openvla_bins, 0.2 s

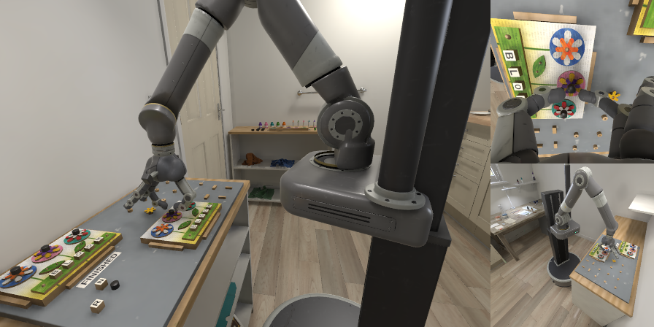R -227 137 681, -1 94 34, -98 -8 21, 21, tips 0 -24 158, 30 123 158, 0 21 160, -30 118 163. Base. Camera 401, -5 -95 -32

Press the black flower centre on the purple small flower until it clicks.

128 121 125 128 128 128 35 128 128 128 128 129 127 128 128 128 128 131 126 128 128 128
